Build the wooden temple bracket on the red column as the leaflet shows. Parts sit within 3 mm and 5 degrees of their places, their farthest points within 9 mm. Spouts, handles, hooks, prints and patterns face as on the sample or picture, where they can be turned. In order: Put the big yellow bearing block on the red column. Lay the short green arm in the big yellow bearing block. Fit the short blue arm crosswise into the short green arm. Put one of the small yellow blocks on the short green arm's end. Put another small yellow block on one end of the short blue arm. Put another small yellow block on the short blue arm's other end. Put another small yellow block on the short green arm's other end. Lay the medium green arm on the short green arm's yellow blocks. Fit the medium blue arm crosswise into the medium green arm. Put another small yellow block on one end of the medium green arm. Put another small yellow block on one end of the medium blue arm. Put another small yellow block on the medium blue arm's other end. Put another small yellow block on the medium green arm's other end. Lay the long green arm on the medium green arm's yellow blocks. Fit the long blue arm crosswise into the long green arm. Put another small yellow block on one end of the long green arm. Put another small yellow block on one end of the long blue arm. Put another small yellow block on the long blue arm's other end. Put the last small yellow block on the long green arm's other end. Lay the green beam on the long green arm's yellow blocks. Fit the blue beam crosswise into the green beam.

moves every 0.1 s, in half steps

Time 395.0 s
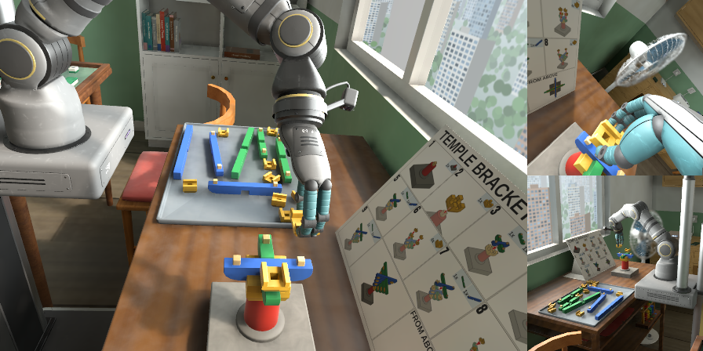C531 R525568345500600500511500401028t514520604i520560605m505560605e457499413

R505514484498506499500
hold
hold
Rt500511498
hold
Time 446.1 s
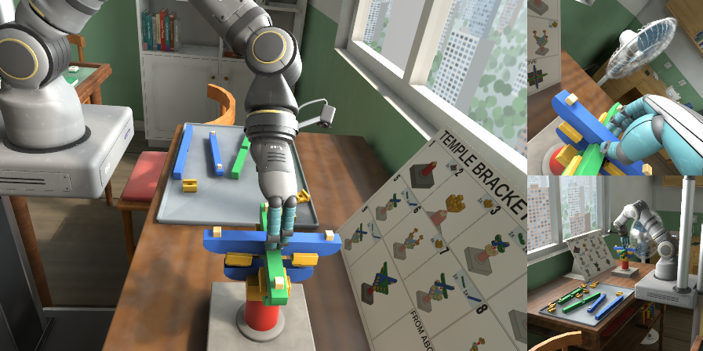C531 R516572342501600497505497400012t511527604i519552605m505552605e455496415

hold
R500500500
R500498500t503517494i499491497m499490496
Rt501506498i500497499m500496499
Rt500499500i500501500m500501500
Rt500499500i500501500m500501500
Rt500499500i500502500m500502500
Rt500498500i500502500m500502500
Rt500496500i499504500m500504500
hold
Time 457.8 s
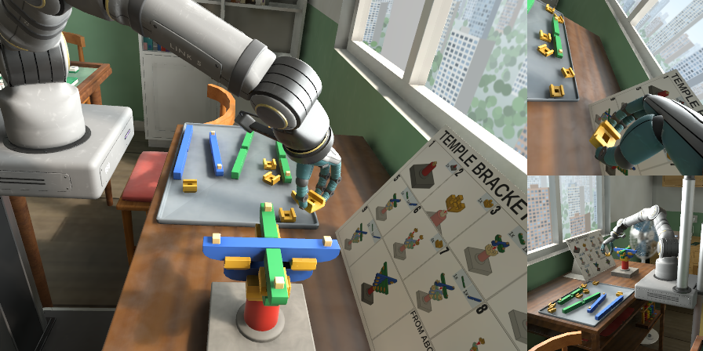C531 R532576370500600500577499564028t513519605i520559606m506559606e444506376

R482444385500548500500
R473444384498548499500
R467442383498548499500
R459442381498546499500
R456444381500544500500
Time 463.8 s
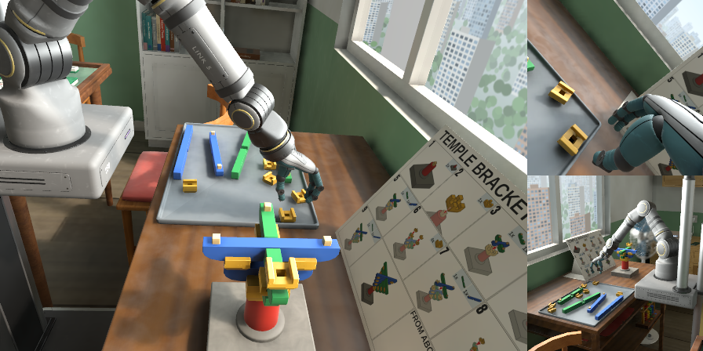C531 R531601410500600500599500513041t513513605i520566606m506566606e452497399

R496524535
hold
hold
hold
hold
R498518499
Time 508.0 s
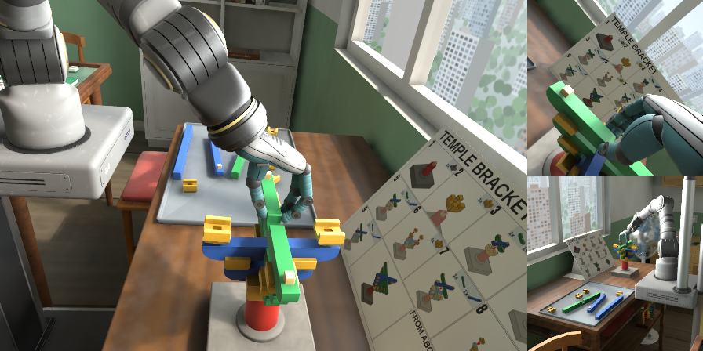C531 R515566347501600497600499508016t512524605i520551606m505552605e430491385

Rt500499500i500502500m500502500
Rt500499500i500502500m500502500
Rt501496500i500507500m500506500
Rt501496500i500506500m500505500
Rt501498500
Ri500501500
Rm501500500
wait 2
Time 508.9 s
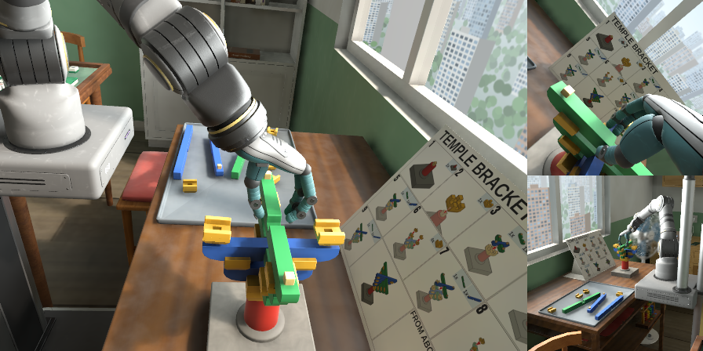C531 R516566347501600497600499508026t513520605i520558606m505558605e430491385

R500476500
R500450507t500499500i500501500m500501500
R501426531500498500500
R501422558
R501446593500496500500
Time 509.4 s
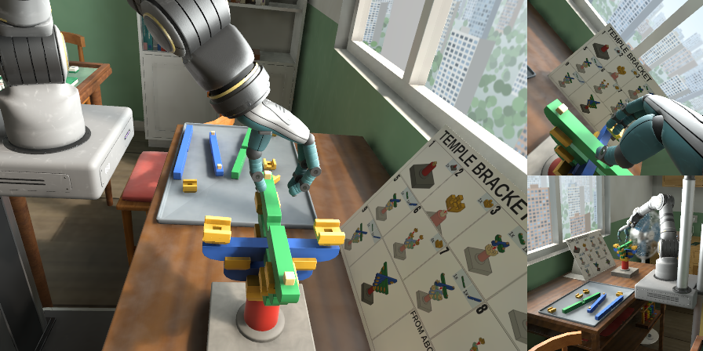C531 R515556351502600497600499509027t513519605i520559606m506559605e428487391

R502478619502496501500
R501514633502494501500
R501534633502494501500
R497548631502494501500
R498552629502494501500
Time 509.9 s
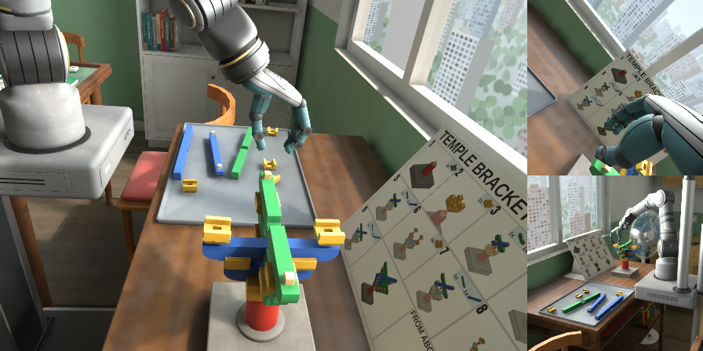C531 R515557378501600498599499512028t513519605i520559606m506559605e424481404

R494556629
R490556628502494501500
R483556627502494501500
R478556624502494501500
R474556624502494501500
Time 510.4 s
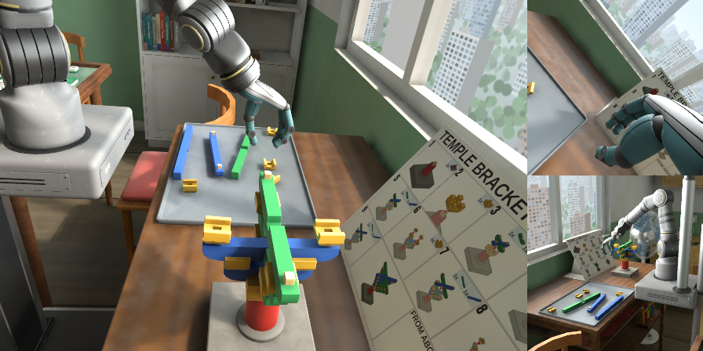C531 R512569406501600498599499516028t513519605i520559606m506559605e422480411

R471554624
R466554624502496501500
R462550619502496501500
R465542600
R472534579
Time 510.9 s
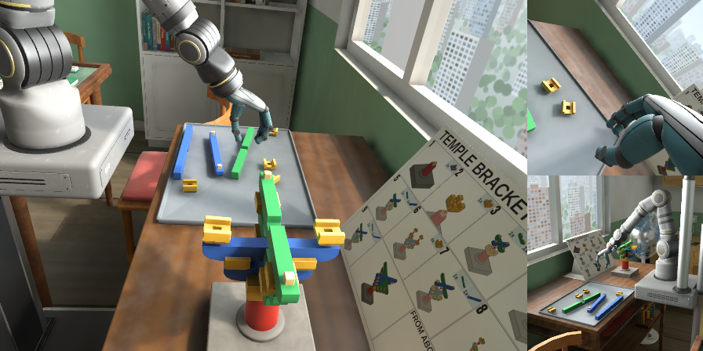C531 R505580429500600499598500519028t513519605i520559606m506559605e424480416

R478526561
R481524556499498502500
R476524560e503502546
R470528571e504504553
R465532579e501506558
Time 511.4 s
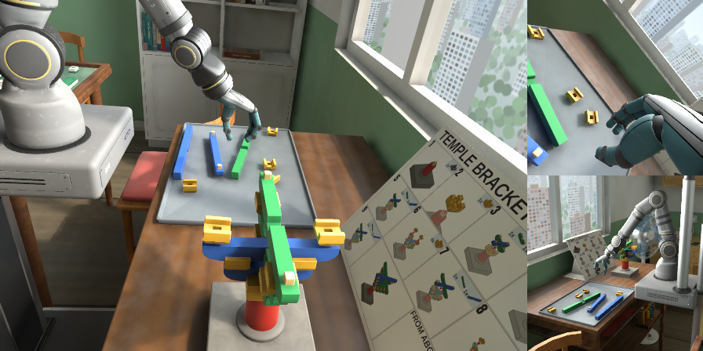C531 R499587445500600500598500520028t513519605i520559606m506559605e425480424

R460538592e504512565
R453546604e503518574
R449550611e502522580
R449552611e500528583
R456546595e499528573
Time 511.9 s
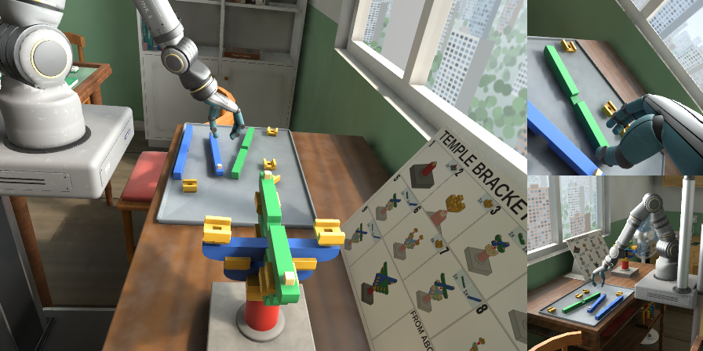C531 R489596466500600499598500520028t513519605i520559606m506559605e426484440

R466540573e500526560
R480528546e501518538
Re501510519
hold
hold
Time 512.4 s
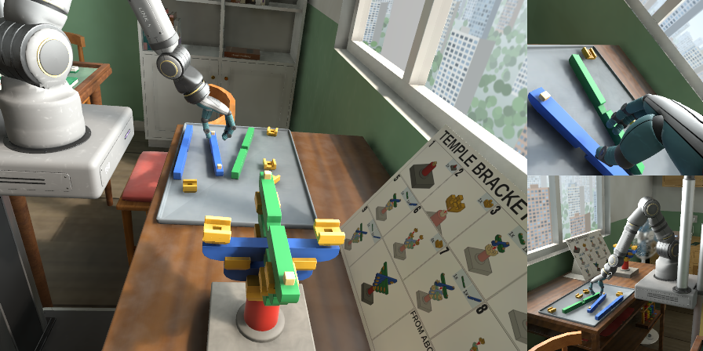C531 R485602476500600499598500520028t513519605i520559606m506559605e425488448

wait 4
R502498497
hold
hold
hold
R501518498501500498500
R500536500
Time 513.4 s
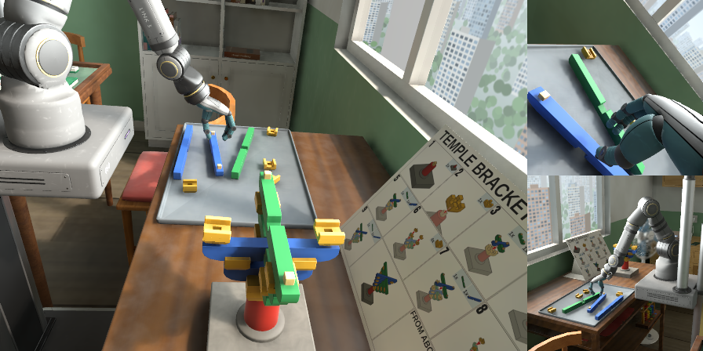C531 R485604476500600499598500520028t513519605i520559606m506559605e426488448

R500550500503498499500
R500550500t500504500i500495500m500497500
R500540500t500506500i500493500m500495500
R500528500t500506500i500493500m500495500
Rt500505500i500493500m500495500
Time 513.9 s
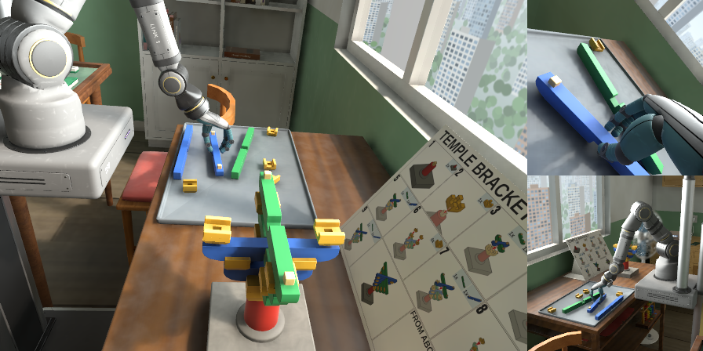C531 R485612477500600500598500521017t513524605i520553606m506554605e434493452

R501506498t500501500i500493500m500495500
Ri500498499m500495500
Rt500503499i500495498m500499499
Rt501513496i499492497m499497498
R499496497t502523492i498488496m499492496
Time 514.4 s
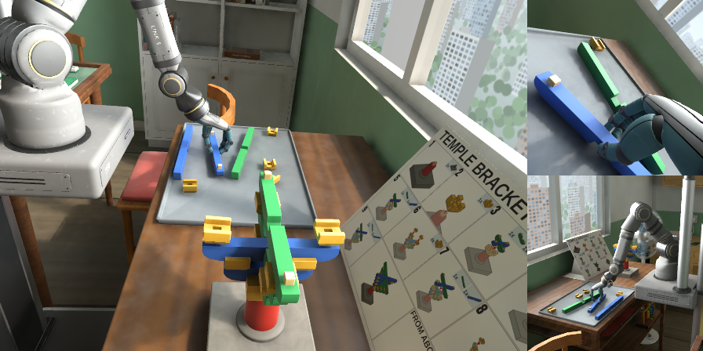C531 R485613477500600501598499521014t513525605i521550606m505551605e434494452

R502478492t503528489i497485495m499489495
R507458483i497484494
R520440458
R532432430i496485494
R541430406
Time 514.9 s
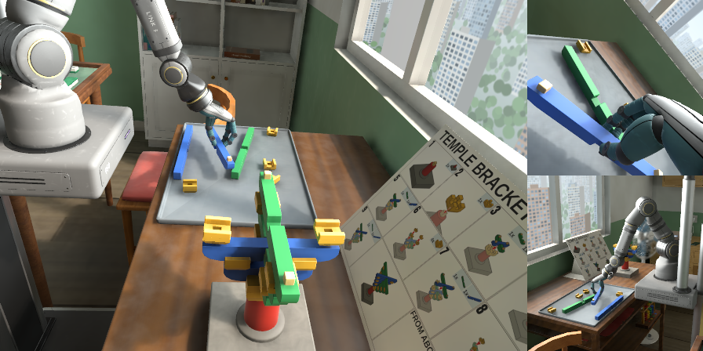C531 R488603469501600501598499521012t511525605i522549606m505551605e431488445

R546434395
R548438387
R548440387
R546446395500502500500t506527489m499488495
R542452404500504500500
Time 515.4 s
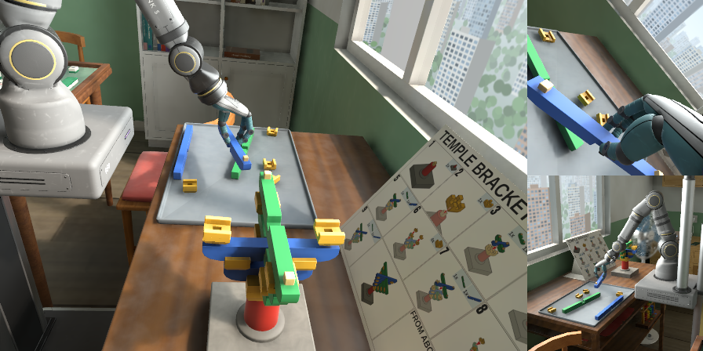C531 R498590446500600501598499521012t511525605i522549606m505551605e428481426

R540456408499510502500
R541452399497522501500
R542448390497534501500
R540448389498542499500
R535450393500546500500
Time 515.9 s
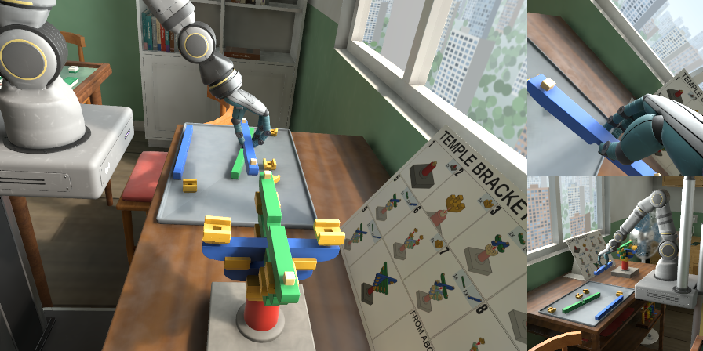C531 R506581427500600500600500504012t512525605i522549606m505551605e423480420

R532452398500548500500
R528452401500548500500
R525454406498546499500t506527489i495485494
R523456409498546499500
R521458413498546499500
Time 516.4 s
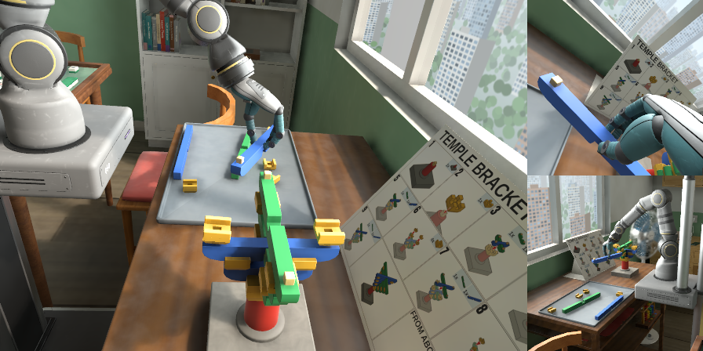C531 R512570405500600500594500467012t514525605i518550606m505550605e422479419

R517458415500546500500
R515458416499546502500m500491495
R512458417499546502500
R510458416499546502500
R507458416498546499500t501527488m500492496
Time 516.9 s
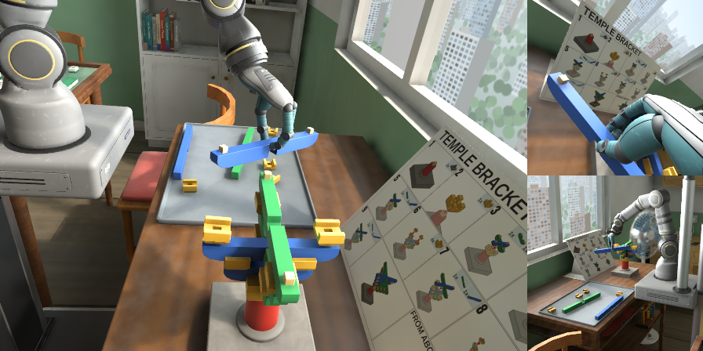C531 R515562389500600500579501439012t515525605i518551606m505549604e424480419

R507458416498546499500
R505458417500546500500
R504458414500546500500
R502458410500546500500t500526489
R501460408500546500500
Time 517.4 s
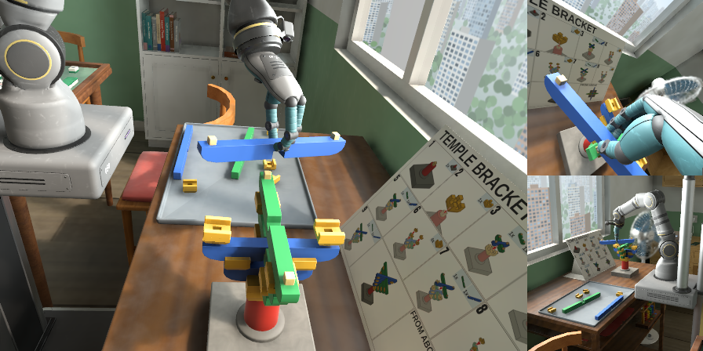C531 R516552368500600500551500414012t514526604i518551606m505550605e431482420

R501464403500546500500
R502472397500544500500
R502488394497544501500
R501518399497542501500
R501544415498538499500
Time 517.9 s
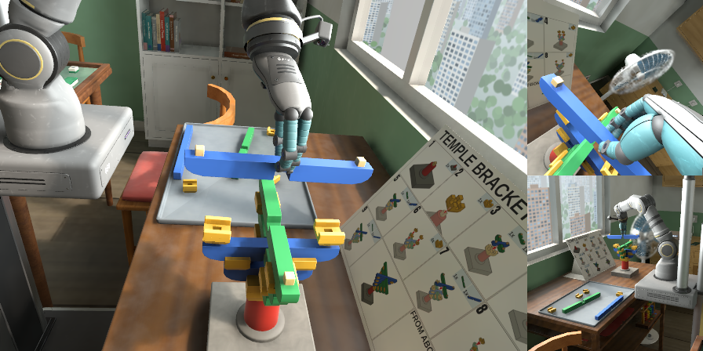C531 R516548349500600500523500403012t513526604i518551606m505550605e444488418

R500558444500530500500
R500552472500522500500
R499532490
R499514497
hold
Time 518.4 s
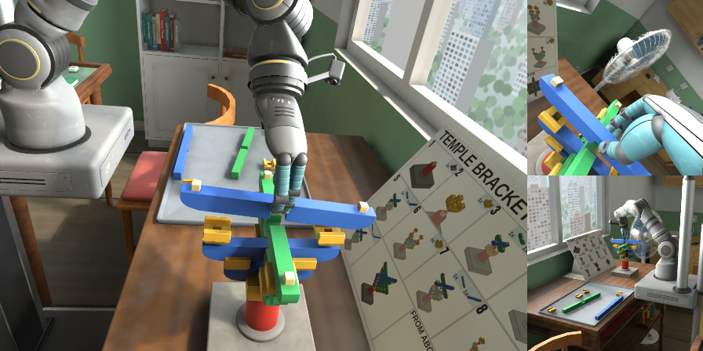C531 R516557341499600500508500400012t513526604i518551606m505550605e452494416

Rt501525489
hold
hold
hold
R500500500
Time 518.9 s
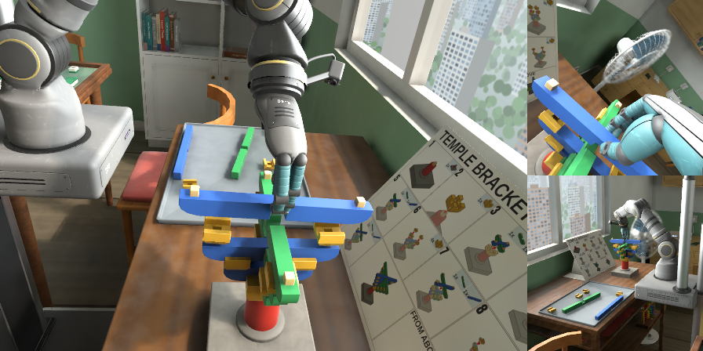C531 R516558341500600500508500400012t511526604i518550606m505551605e452494416

hold
hold
hold
R496502502497506494500
R495504504494510487500
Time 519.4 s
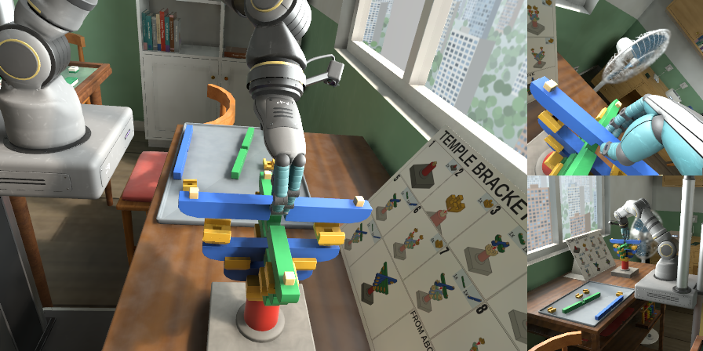C531 R516558341500600500507500400012t510526604i518550606m505551605e452494416

R495506504
R497508501497504494500
R501508498
R501510498
R500510500t504525490i500484493m499489494
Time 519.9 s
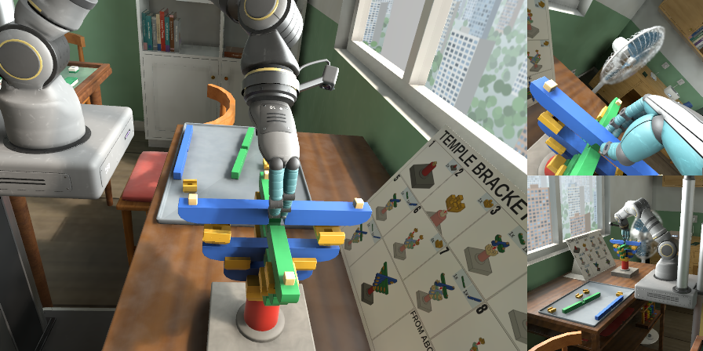C531 R515560342505600497503497400012t510526604i518550606m505551605e451494418

R500512500
R500512500
R500514500t505525490i496488495m499488495
R498514499
R498514499t507526490m499488495
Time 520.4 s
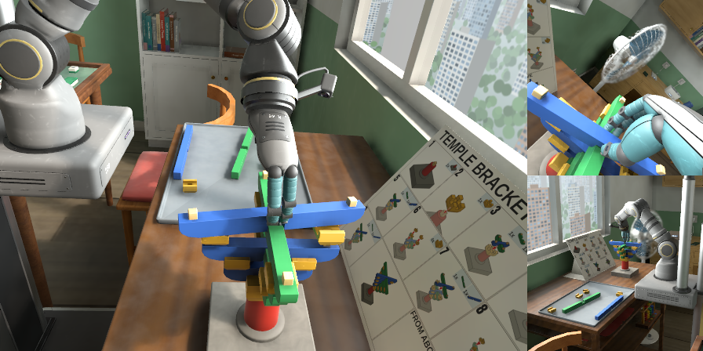C531 R515562342506600497503497400012t509526604i520549606m505552605e452494419

hold
hold
hold
R501504498500510500500t508526489i498487494
R501502498502518501500
R499500497502526501500
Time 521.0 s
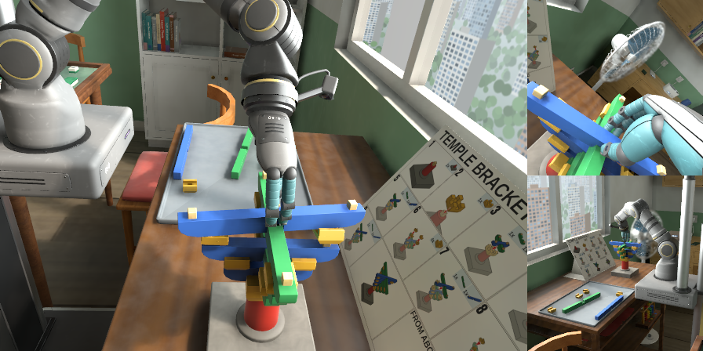C531 R515563342506600497499497400012t509526604i521549605m505552605e453495419

R499496497502526501500
R499494497
R501492498501510498500t509526489m500487494
hold
hold
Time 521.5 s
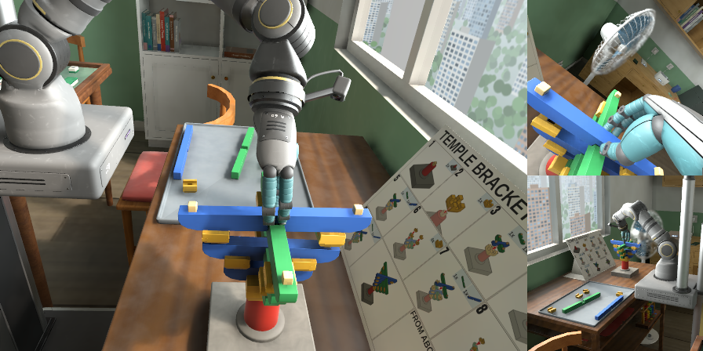C531 R515562341505600498487498401012t511526604i521549605m506552605e455497419

hold
hold
R502498501502498504500
R501500503505496508500
R501506503
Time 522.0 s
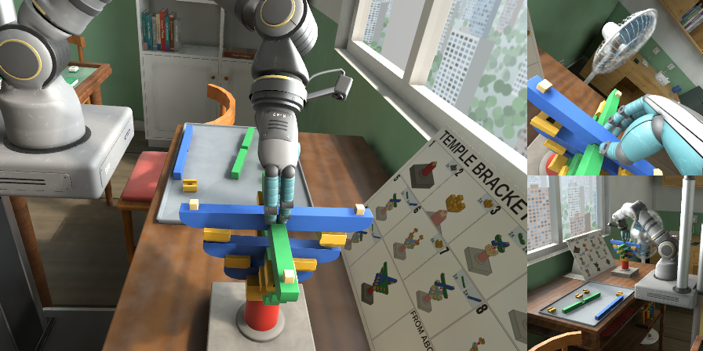C531 R515562342504600499488499401012t512526604i521549605m507552605e456497418

R501510503
R500508500
hold
Rt508526489i496485495
hold
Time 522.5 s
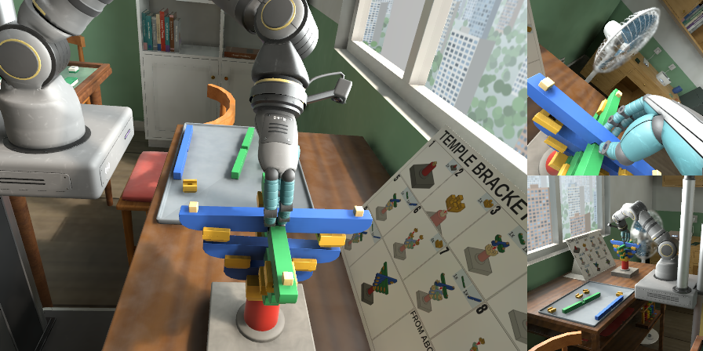C531 R515563342502600500489500401012t512526604i521550606m507552605e456498418

hold
R502500501501498505500
R502496501504496509500
R502494501502496508500
R502492501501498505500
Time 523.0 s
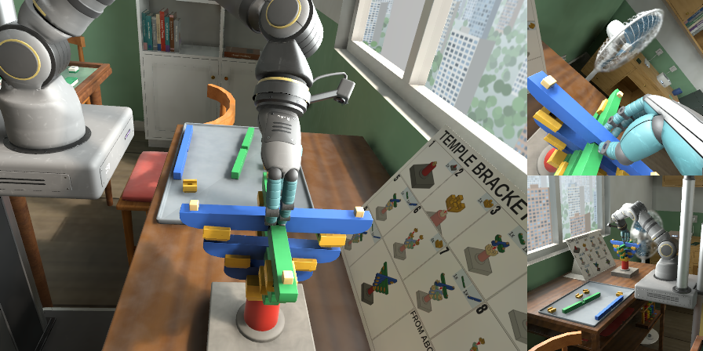C531 R515562342498600501491501400012t513526604i521550606m507551605e456498417

hold
hold
hold
R499500502499498502500
R501500503499494502500
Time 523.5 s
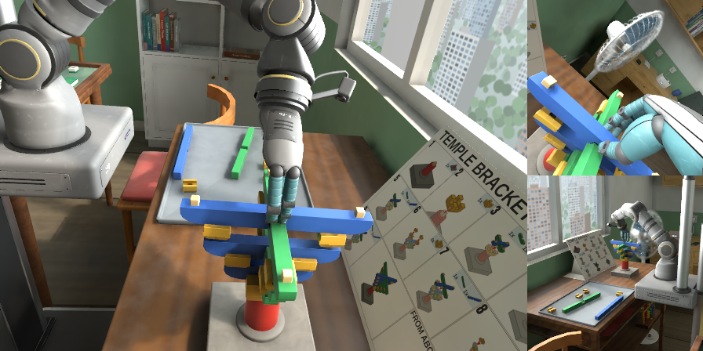C531 R515562342497600501492500400012t513526604i521550606m506551605e457498417

R501504503
R501508503
hold
hold
hold
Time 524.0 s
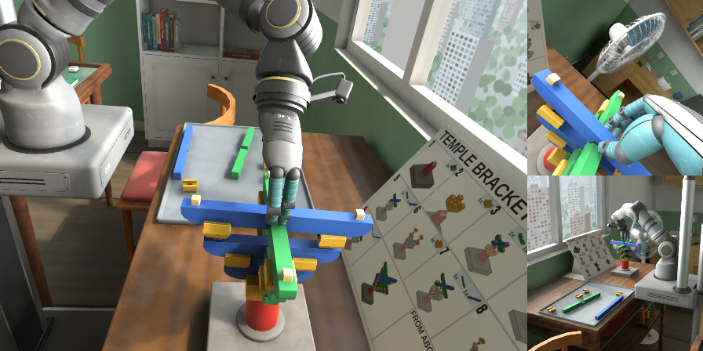C531 R515562342497600500494500400012t514526604i521550606m506551605e456498417

hold
R501500498499494502500
R501496498502488501500
R501494498502488501500
R500492500
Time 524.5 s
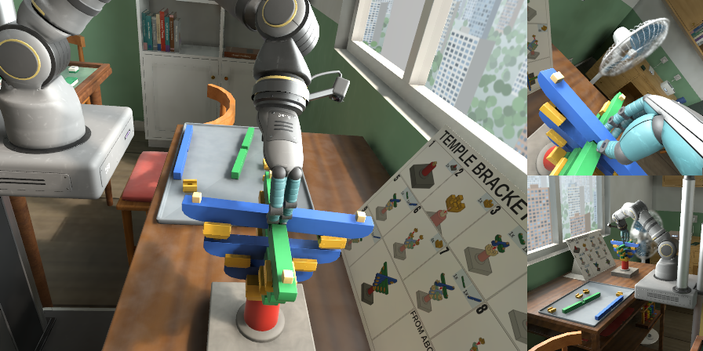C531 R515562342497600500499500400012t515525605i521550606m506550605e455497417

Ri496484493
R500496500
hold
Rt503527489m498491495
hold
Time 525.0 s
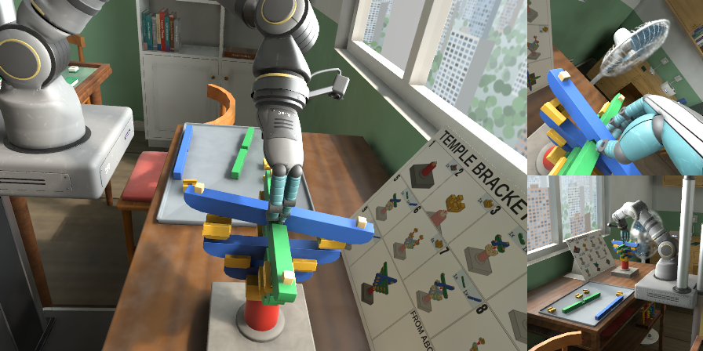C531 R515561342497600500500500400012t517525605i519551606m505549604e455497417

R500498500500498500500
R499498497499490497500t501526489m500492496
R499500497500482496500
R498500496501476494500
R497500498501474494500
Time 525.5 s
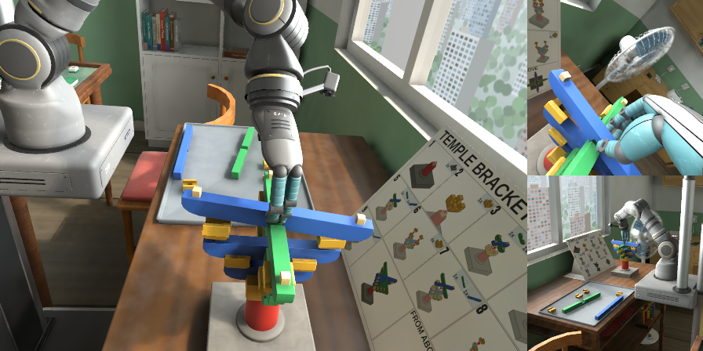C531 R515561342499600500509500400012t516526605i519551606m505549604e453494417

R497504498500482496500
R498506499499490497500t500526489
R498510499
R500512500
hold
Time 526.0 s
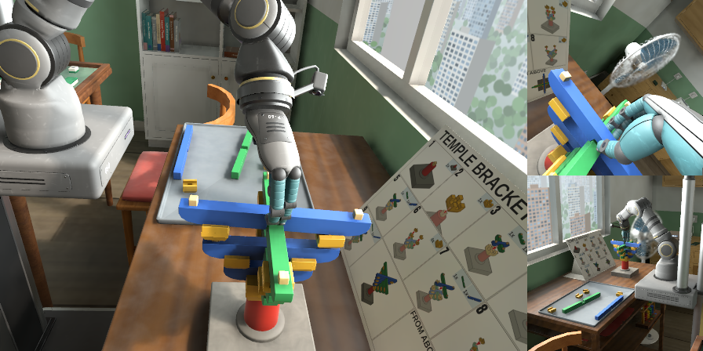C531 R515562342501600500517500402012t516526604i519551606m505549604e450492416

Rt499525490
hold
hold
hold
R500500500496498502500
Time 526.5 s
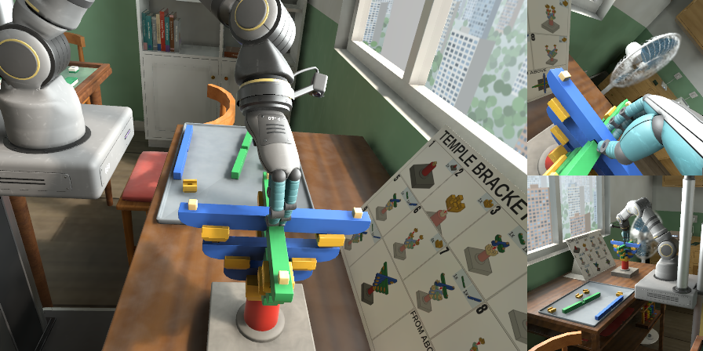C531 R515563342501600500517500401012t515526604i519551606m505550604e450493416

R502496501492494502500t499525490
R502494501
R502492501
hold
Rt498526489
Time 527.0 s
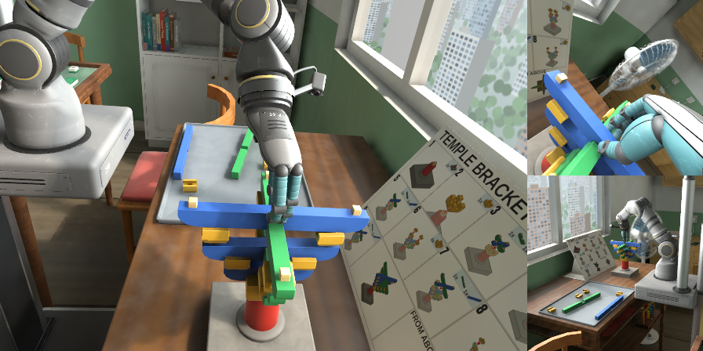C531 R515562342500600497520497402012t514526604i519551606m505550605e450492417

hold
hold
R500498500
hold
R500498500504502498500
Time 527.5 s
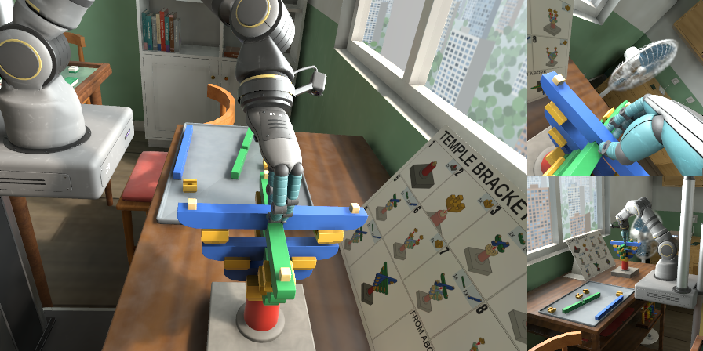C531 R515561342500600497520497402012t512526604i519551606m505550605e450492417

R500502500505504496500
R498508499
R498510499
R500508500503500499500
R500504500
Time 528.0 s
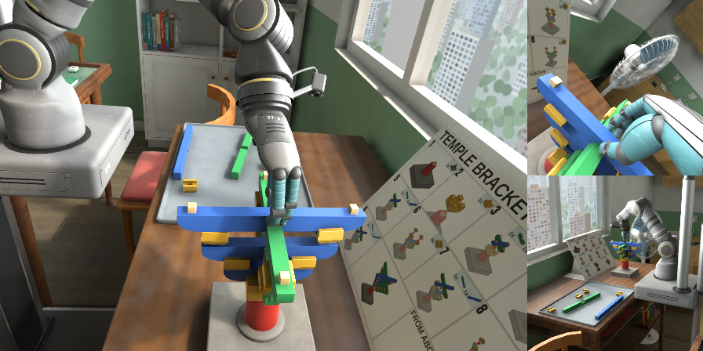C531 R515562342502600499518499402012t512526604i519551606m505551605e450492417

hold
hold
R499500502499508497500
R499496502499514495500
R499494502499514495500
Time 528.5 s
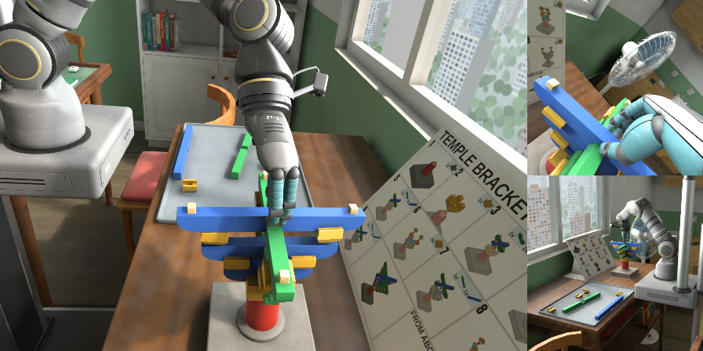C531 R515562342504600499513498401012t511526604i519550606m505551605e450493417

R499492502
hold
hold
Rt503524490m500488495
hold
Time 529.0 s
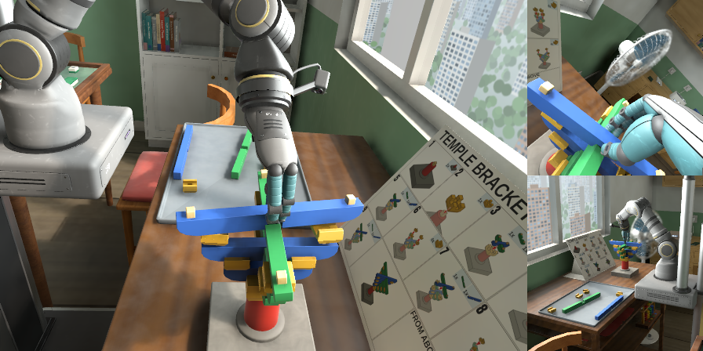C531 R515562342505600498511498401012t509526604i519550606m505552605e450492418

hold
R503498499498516499500t505525491
R503500499497528501500
R503504499498526503500
R501506498
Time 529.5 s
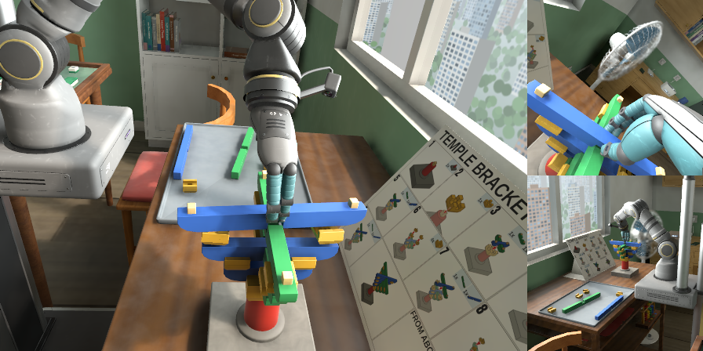C531 R515562342505600497499497400012t509526604i519549606m506552605e453495419

R501510498t506526489i499486494
R501512498500502500500
hold
R500508500
Rt507525490i496488495m498488494
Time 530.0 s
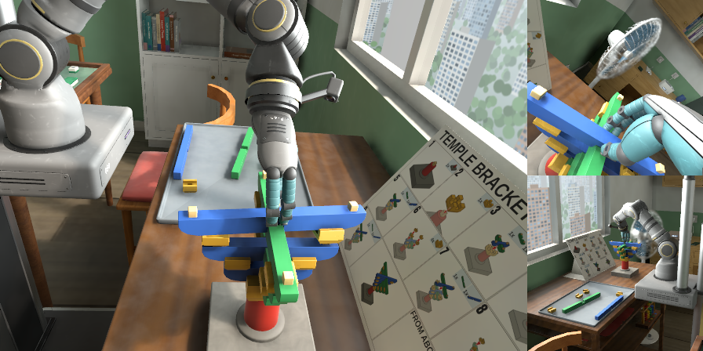C531 R515563342504600497496497400012t509526604i522548605m506552605e454496419

hold
hold
Rt508526490i497487495
R500502500500504500500
R499498497503514499500
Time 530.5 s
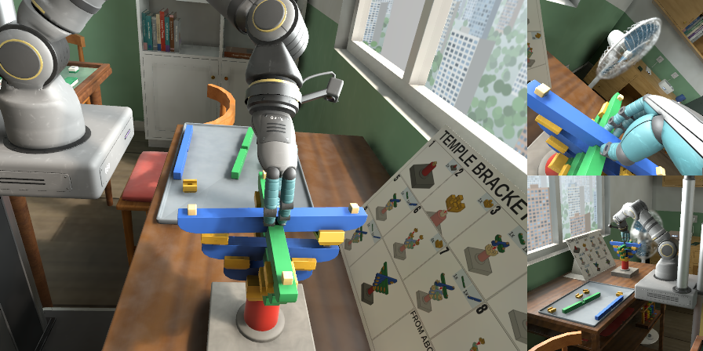C531 R515563342504600496495497400012t510526604i520549606m504552605e454496419

R499496497503518499500
R499494497
R500492500500508500500
hold
R500496500t508526489i497485494m500488495
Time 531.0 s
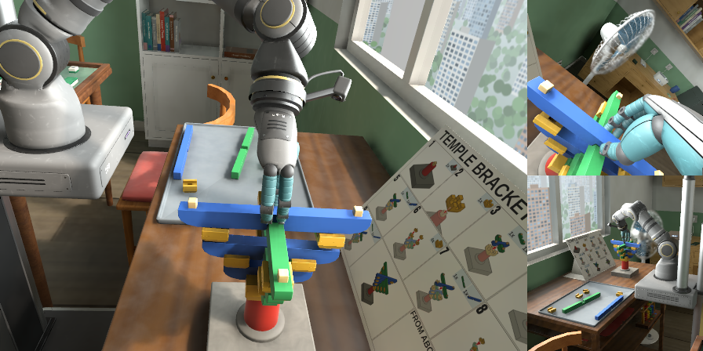C531 R515562342504600497487498401012t511526604i520549606m504552605e456497419

hold
hold
hold
R502500501503500502500
R503500499505498503500
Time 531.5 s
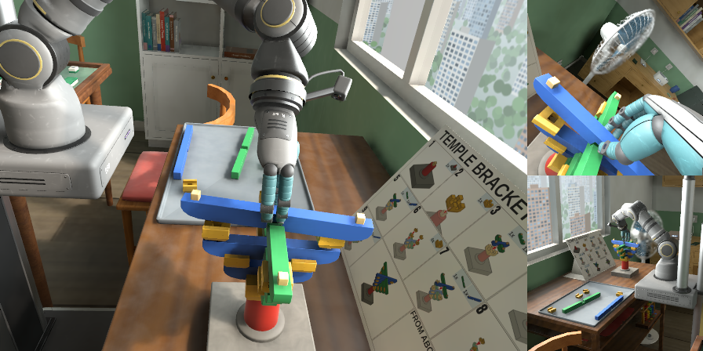C531 R515562342504600497487498401012t513526605i520550606m504551605e456497419

R503504499
R500510500
hold
hold
hold
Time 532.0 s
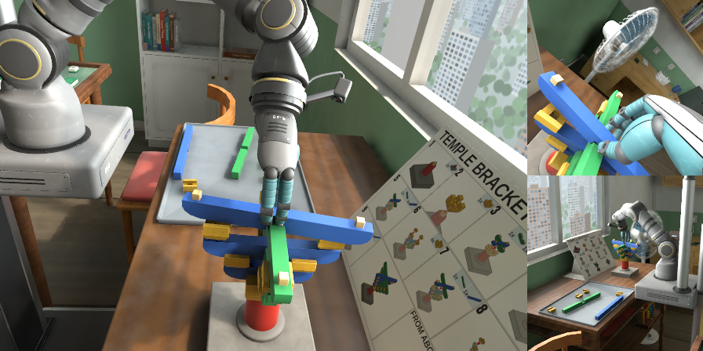C531 R515562342503600499488500401012t514525605i519550606m504550605e456498418

R503504499t503526489m500491495
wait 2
R502502501500492500500
R502500501500482500500
R502498501500474500500
R502496501499474502500
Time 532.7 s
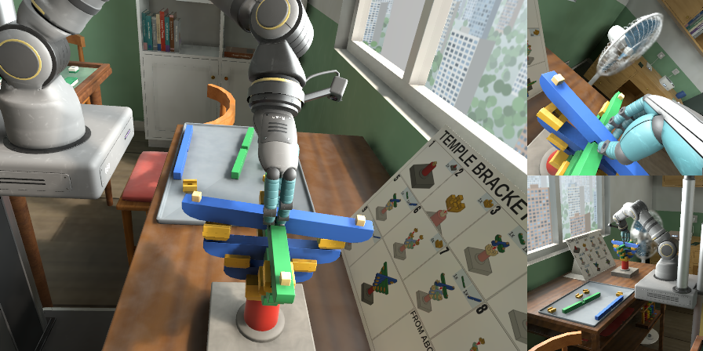C531 R515562342503600499496500400012t514526605i519550606m505550604e454496418

R500494500499482502500
R500492500
hold
hold
Rt502526489i498483493m500491496
